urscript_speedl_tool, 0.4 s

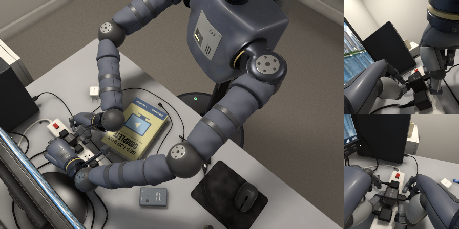R -275 984 431, -37 88 -30, -64 0 77, 17, tips 14 25 106, 17 69 107, 7 44 67, -10 42 58, -22 40 53. L -322 967 385, -37 83 43, 67 55 -49, 0, tips 30 -39 123, 16 -56 125, 6 -43 74, -10 -40 66, -21 -39 59. Base. Camera 1028, 6 88 48, 100 -7 0

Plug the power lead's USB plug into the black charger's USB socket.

speedl(in_tool([0.000, 0.001, -0.008, 0.00, 0.00, 0.00]), a=5) # right
rq_move(209) # right
set_thumb([0.002, 0.007, -0.003]) # right
set_index([0.000, -0.006, -0.001]) # right
set_middle([0.000, -0.002, 0.012]) # right
set_ring([0.000, -0.003, 0.009]) # right
set_little([0.001, -0.003, 0.005]) # right
speedl(in_tool([-0.002, -0.001, -0.001, 0.00, 0.00, 0.00]), a=5) # left
rq_move(255) # left
set_thumb([-0.021, 0.006, 0.002]) # left
set_index([0.000, 0.000, 0.000]) # left
set_middle([0.000, 0.000, 0.000]) # left
set_ring([0.000, 0.000, 0.000]) # left
set_little([0.000, 0.000, 0.000]) # left
set_base([0.000, 0.000, 0.000])
